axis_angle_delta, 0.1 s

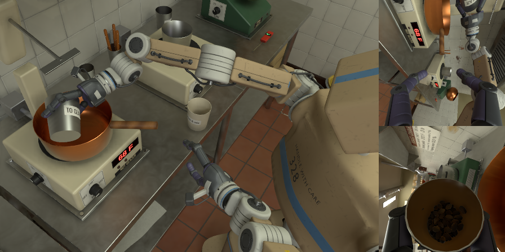R 720 -243 332, 84 51 -20, -6 -29 -96, 46, tips 0 -33 145, 0 30 146. L 391 -114 287, 34 -90 -27, 13 -24 96, 60, tips 0 38 146, 0 -38 147. Camera 526 345 961, -17 -63 -76, -98 19 7

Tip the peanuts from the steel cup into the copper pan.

right position: 0.2 -0.6 -0.5; rotation: 0.93 0.31 -0.22 9.3; gripper: 3.1; thumb: 0.0 1.3 -0.2; index: 0.0 -2.2 -0.6
left position: 0.1 0.0 0.0; gripper: 6.0; thumb: 0.0 0.0 0.0; index: 0.0 0.0 0.0
